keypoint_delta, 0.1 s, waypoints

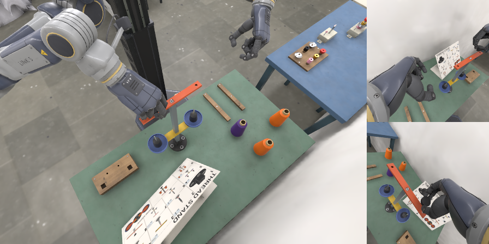R -90 431 228, 1 100 0, 89 0 -45, 23, tips 15 27 124, 24 65 125, 6 65 125, -10 43 56, -22 42 51. L 159 437 428, -57 79 -23, -38 0 93, 23, tips 17 -20 107, 17 -73 108, 6 -44 74, -10 -40 66, -21 -39 60. Base. Camera 900, -1 92 40, 100 1 0

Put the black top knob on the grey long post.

R539501537513500488489500511t502521493i498487496m500490496r500500500l500500500 L500500500499500505503500496t501500500i500500500m500500500r500500500l500500500 B500500500
